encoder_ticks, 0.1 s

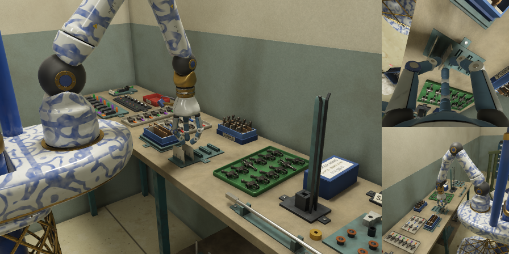R joints 9 32 9 127 -13 23 11, 419 -6 73, 0 0 -100, 100 -1 0, 19, tips 0 -17 147, 15 9 147, -15 9 147. Torso joints 523. Base. Camera -178 -898 539, 53 77 -37, 81 -58 -4
2153,2410,2153,3490,1905,2304,2170,19,0,-17,147,15,9,147,-15,9,147,523,0,0,2048

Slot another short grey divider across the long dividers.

2143,2440,2142,3488,1896,2276,2174,19,0,-18,147,15,9,147,-15,8,147,523,0,0,2048
